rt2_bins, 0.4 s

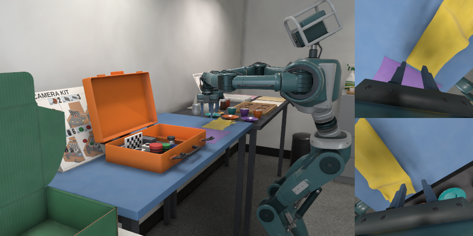R 565 -99 66, 1 -1 -100, 93 -37 1, 40. L 538 74 66, 0 1 -100, -95 -30 0, 40. Base. Camera -104 1650 417, 45 -87 -21, -88 -47 1

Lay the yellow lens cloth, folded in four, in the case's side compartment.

0 127 128 133 129 126 79 162 106 127 132 127 128 177 161 128 128 128
